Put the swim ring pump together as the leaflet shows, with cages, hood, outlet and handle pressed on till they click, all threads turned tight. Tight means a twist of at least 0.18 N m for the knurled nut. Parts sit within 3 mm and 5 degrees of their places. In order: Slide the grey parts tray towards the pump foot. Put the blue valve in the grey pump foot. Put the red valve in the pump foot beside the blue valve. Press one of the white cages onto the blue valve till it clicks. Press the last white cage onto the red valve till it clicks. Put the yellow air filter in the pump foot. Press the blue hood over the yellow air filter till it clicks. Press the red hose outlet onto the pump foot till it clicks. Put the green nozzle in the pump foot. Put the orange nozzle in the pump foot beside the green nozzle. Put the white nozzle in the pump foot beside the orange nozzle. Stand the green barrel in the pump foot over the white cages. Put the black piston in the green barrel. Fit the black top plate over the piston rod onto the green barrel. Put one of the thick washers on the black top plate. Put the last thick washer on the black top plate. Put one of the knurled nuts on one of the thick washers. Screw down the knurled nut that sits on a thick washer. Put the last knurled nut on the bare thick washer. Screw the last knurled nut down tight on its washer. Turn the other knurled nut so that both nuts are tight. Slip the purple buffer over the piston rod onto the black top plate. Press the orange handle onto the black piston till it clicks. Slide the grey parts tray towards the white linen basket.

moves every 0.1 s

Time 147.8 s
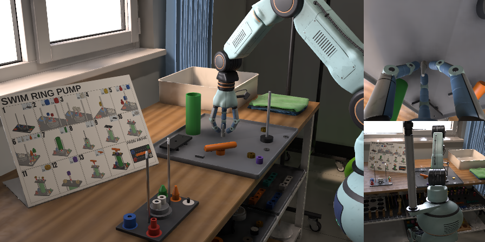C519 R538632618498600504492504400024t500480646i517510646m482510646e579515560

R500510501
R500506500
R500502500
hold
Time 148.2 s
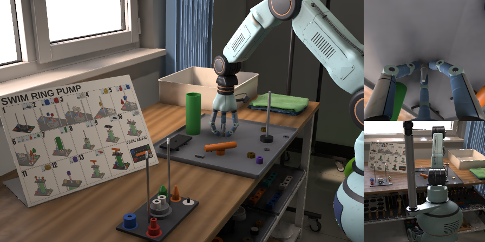C519 R538635618497600505492504400024t500480646i517510646m482510646e578516561

hold
Rt500504500i496498500m504498500
hold
hold
Rt500504500i496498500m504498500
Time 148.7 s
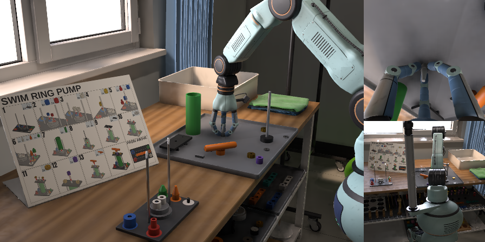C519 R538635618497600505492504400016t500484646i514508646m486508646e578516561

Ri496498500m504498500
Rt500504500i496498500m504498500
Rt500501500i498499499m502499499
Rt500504498i493496496m507496496
Rt500508495i488493492m512493492
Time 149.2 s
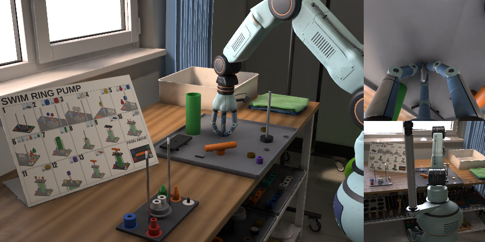C519 R538635618497600505492504400012t500486647i512507647m488507647e578516561

Rt500510495i487492492m513492492
Ri488493493
Rm512493493
Ri488494493
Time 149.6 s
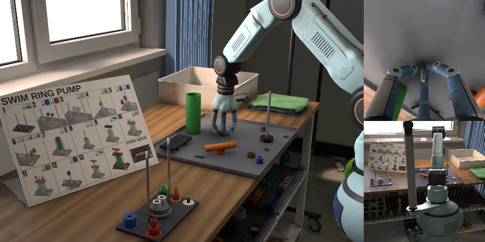C519 R538635618497600505492504400010t500487646i511506646m488507646e578516561

hold
hold
R500490499
R498481496
R492477483500499500500
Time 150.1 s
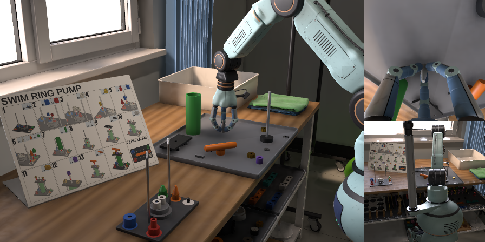C519 R537630617497600505492504400010t500487646i511506646m488506646e579514559

R485478470500498499500
R480481459500498499500
R478485454499498500500
R478488452499497500500
